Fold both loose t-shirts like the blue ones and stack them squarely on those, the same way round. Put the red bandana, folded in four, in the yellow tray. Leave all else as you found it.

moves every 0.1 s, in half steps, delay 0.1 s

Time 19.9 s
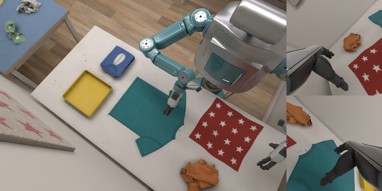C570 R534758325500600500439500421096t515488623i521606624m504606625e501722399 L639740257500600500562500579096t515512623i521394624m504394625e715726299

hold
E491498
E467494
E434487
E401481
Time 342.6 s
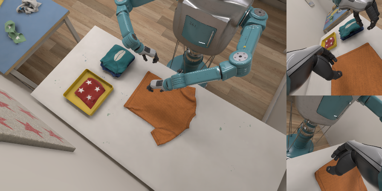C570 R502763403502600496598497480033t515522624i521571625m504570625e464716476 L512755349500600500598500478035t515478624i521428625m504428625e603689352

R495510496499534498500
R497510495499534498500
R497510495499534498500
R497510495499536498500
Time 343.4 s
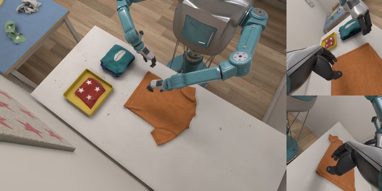C570 R501767401501600494575495434033t515522624i521571625m504570625e463715487 L512755349500600500598500478035t515478624i521428625m504428625e603689352

R497512495499534498500
R498512497500534500500
R499512496500534500500
R499514496499536498500
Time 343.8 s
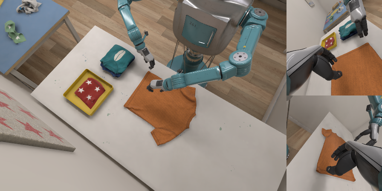C570 R500770400500600494556495418033t515522624i521571625m504570625e464716490 L512755349500600500598500478035t515478624i521428625m504428625e603689352

R499514496499536498500
R499512496499534498500
R501512494497534499500
R501514494497534499500
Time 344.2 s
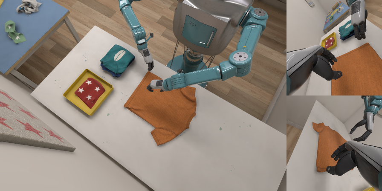C570 R500773399499600493533493406033t515522624i521571625m504570625e464718492 L512755349500600500598500478035t515478624i521428625m504428625e603689352

R502514496499536498500
R502514496500536500500
R504514495500534500500
R503512493499530498500
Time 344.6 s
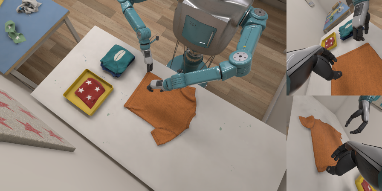C570 R501776398498600493508493401033t515522624i521571625m504570625e466723491 L512755349500600500598500478035t515478624i521428625m504428625e603689352

R504510495499526498500
R503510498500522500500
R503508498500518500500
R503504498500510500500e501504494
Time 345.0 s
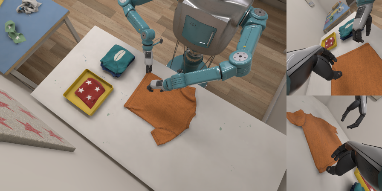C570 R501778398498600492491492401033t515522624i521571625m504570625e467727489 L512755349500600500598500478035t515478624i521428625m504428625e603689352

R500502500500504500500e498496497
hold
hold
hold
L499500503501500502500
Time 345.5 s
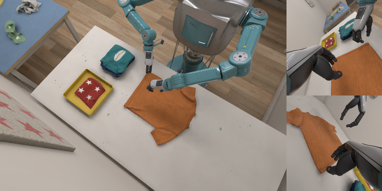C570 R501778397498600492490492401033t515522624i521571625m504570625e467727488 L512755349500600500598500478035t515478624i521428625m504428625e603689352

L495502511503502505500
L489504522508504512500
L481502537513506520500e510520493
L476500550517504529500e515526490
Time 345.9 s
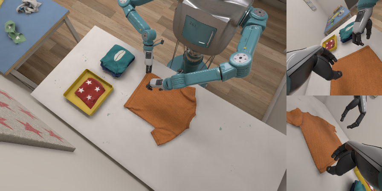C570 R501778397498600492490492401033t515522624i521571625m504570625e467727488 L509756354492599506596510476035t515478624i521428625m504428625e604691351

L473494557520502537500e523536487
L473486557524498542500e527546486
L473476552526492545500e533554488
L478470542525484548500e538560489
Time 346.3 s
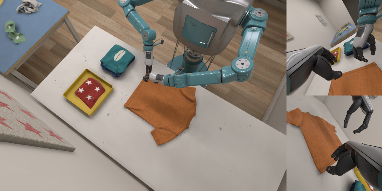C570 R501778397498600492490492401033t515522624i521571625m504570625e467726488 L502752366463591521589541481035t515478624i521428625m504428625e610700349

L488464525525474548500e544564490
L499464506525464544500e550566492
L514472485522456533500e554570497
L529484468521448524500e559570501
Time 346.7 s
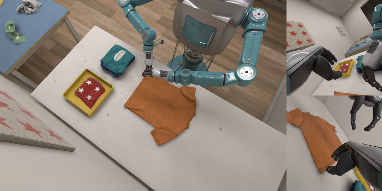C570 R501778398498600492490492401033t515522624i521571625m504570625e467727488 L501744368432571521573567511035t515478624i521428625m504428625e620713347

L547504456518442509500e562568506
L566522451515442497500e563562511
L582540454513446484500e565556514
R500500500 L595556462513450472500e563550515
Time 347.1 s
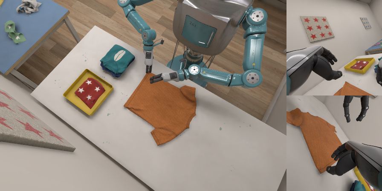C570 R501778397498600492490492401033t515522624i521571625m504570625e467726488 L514748358428570500562563547035t515478624i521428625m504428625e633725349

L607566473511456463500e561542519
L615568487509464456500e558534518
L618564502508474451500e556528518
L615560513508482451500e551524518
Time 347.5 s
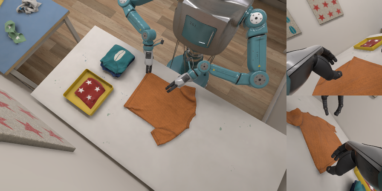C570 R501778398498600492490492401033t515522624i521571625m504570625e467727488 L539762355454588490562540567035t515478624i521428625m504428625e646733353

L609552518507488454500e546518517
L599542522507492457500e537512516
L585532522506496462500e528508513
L567522520504498471500e521506510
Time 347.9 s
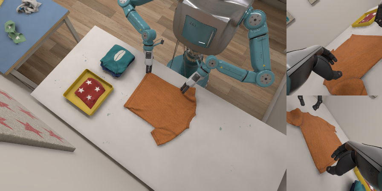C570 R501778397498600492490492401033t515522624i521571625m504570625e467726488 L561772359484598492566517573035t515478624i521428625m504428625e655736356

L546514515503500479500e514504507
L526506509501500487500e507502503
L509504503501500494500e501502502
hold
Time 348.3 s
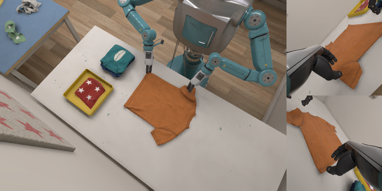C570 R501778398498600493490492401033t515522624i521571625m504570625e467727488 L568774362494600493568509573035t515478624i521428625m504428625e657737358

hold
hold
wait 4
R500500500500502500500 L501504502
R502502499500506500500 L503510505
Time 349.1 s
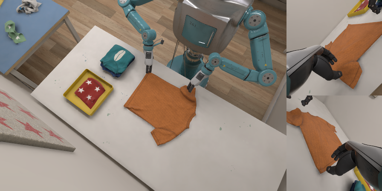C570 R501778397498600493489492401033t515522624i521571625m504570625e467727488 L568774362494600494568509573035t515478624i521428625m504428625e657737358

R503504501500510500500 L506518508
R503506501500514500500 L507522510500498500500
R503510501499516498500 L510528510
R503516501499518498500 L510530510500498500500
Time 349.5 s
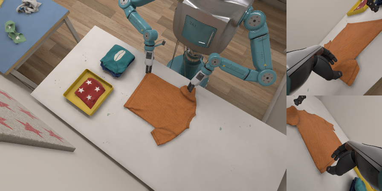C570 R502779398498600492480492402033t515522624i521571625m504570625e468729487 L570779364494600494567509574035t515478624i521428625m504428625e658739360

R501520502500518500500 L508530512500498500500
R503522501500516500500 L507528510500498500500
R500524500500516500500 L506530508500498500500
R500528500500516500500 L503530505
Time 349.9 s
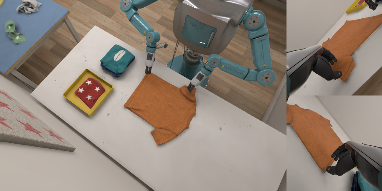C570 R502784398497600493468492406033t515522624i521571625m504570625e470734486 L571785366494600494566509575035t515478624i521428625m504428625e660742362

R503530501500518500500 L503530505500498500500
R501530502500516500500 L502530503
R500532500500512500500 L502532503
R500534500 L502528503e502504503
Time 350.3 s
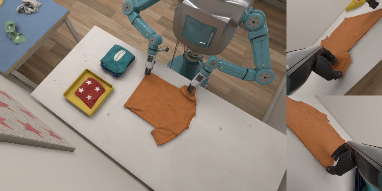C570 R502790398496600493457492410033t515522624i521571625m504570625e473739485 L572792366494600494565509575035t515478624i521428625m504428625e661744364

R500530500 L501522502
R500524500 L500516500
R500518500 L500512500
R500512500t500503500i500497500m500498500 L500510500t500497500i500503500m500503500
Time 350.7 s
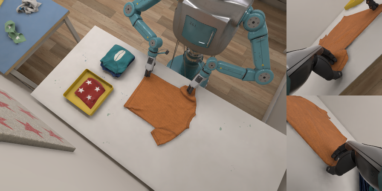C570 R502796398496600493457492410033t515523624i521571625m504570625e475741485 L572796367494600494565509575035t515478624i521428625m504428625e661745365

R499506498i500498500m500499500 L499506498t501494500m500502500
R498506497t501509498i500495499m500497499 L498506497t501487498i500507499m500504499
R497506495t502515497i500491498m500495499 L496506493t502479495i499511497m500506498
R497506495t502515497m500495499 L496506493t502480494i499511497m500507498
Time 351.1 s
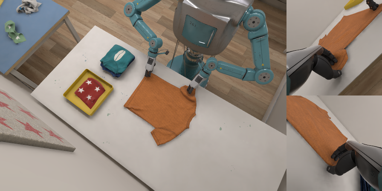C570 R502796397497600493457492410021t516530623i521565624m504567625e475741484 L572796366494600494565508575018t516467623i521435624m504432624e660745365

R497502495t501514497i500491498m500495499 L497502495i500509498
R498500497t501511497i500492498m500495499 L498498497i500505499m500504499
R498500497t500509497m500495499 L497498495t500497500i500504500m500503500
R497500495t500506498i500495499m500495499 L497500495t500497500i500504499m500503500
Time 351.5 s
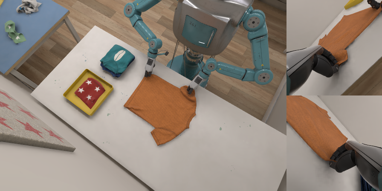C570 R502796396496600493457492410002t517542620i521557623m504561623e475741484 L571796365494600494565509575001t517456619i521442623m504438623e660745365

R498500494t500506498i499494499 L495500496t500496499i500505499m501503500
R499500496t500507498m500496499 L496500498t500494499i500506499m501504500
R498500497i499493498 L498500497i500506498
R497500495t501509497i500492497m500496499 L497500495t501493498i500507498m500503500
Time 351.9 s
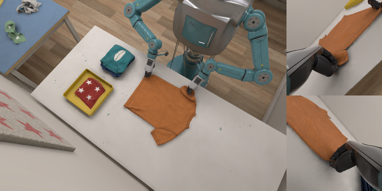C570 R501796396496600493457492410000t516542621i520556624m504558623e475741483 L570796365494600494565509575000t516455620i521443624m505442623e659745364

R497500495 L497500495t501492497i499508497m500503499
R498500497m500497500 L498500497i499509497
L499500498
Rt501510496i499491497m500497499 L499500498
Rm500496499 Lt501492497i500509497m500502500
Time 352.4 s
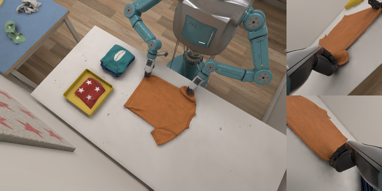C570 R501796395496600493457492410000t516542621i521556624m504557624e475741483 L569796364494600494565509575000t516455621i521443624m505444623e659745364

hold
Lt501491497
R500502500t501511496i500490496 Li499510497
hold
R499500498 L499498498t500490496m500502499
R499498498m500496498 L499496498i499511496
R499498498t501512496 L498492497
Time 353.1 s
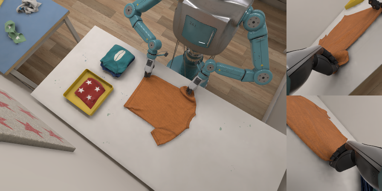C570 R501796395496600493457492410000t516542622i521556624m504556624e475741483 L569796364494600494565509575000t516455621i521443625m505445623e659745364

R499496498 L497488495t501489496m500503500
R498494497 L496486493
R497492495i499489496 L494484492m500503499
R497492495 L490480490t501488495i500512495
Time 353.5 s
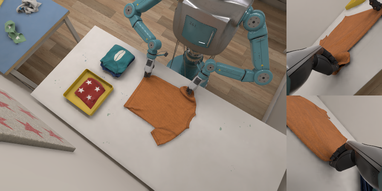C570 R500795394496600493457492410000t516543622i521557624m504556624e475741482 L569793362494600493565509575000t516455622i520443625m505446624e658744363

R495490496m501495498e494490495 L488478486
R494490495t501512495 L489478483
R494492492 L488478482
R496492493 L487478480m500503499
